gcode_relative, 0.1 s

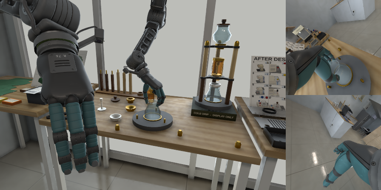R 591 -263 988, 0 0 -100, 100 0 0, 96, tips 15 -12 123, 21 106 124, 4 106 125, -13 107 122. L 174 119 843, 2 3 -100, -87 -50 -3, 47, tips 14 -15 124, 24 -77 125, 6 -77 125, -10 -43 56. Base. Camera 859 -290 1146, -84 44 -32, 46 89 1

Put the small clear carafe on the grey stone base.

T2 G91 G1 X0.0 Y0.0 Z0.0 A0.0 B0.0 C0.0 S52.0
T2 M100 (thumb) 0.3 2.8 0.2
T2 M100 (index) 0.0 -2.1 0.1
T2 M100 (middle) 0.0 -2.1 0.1
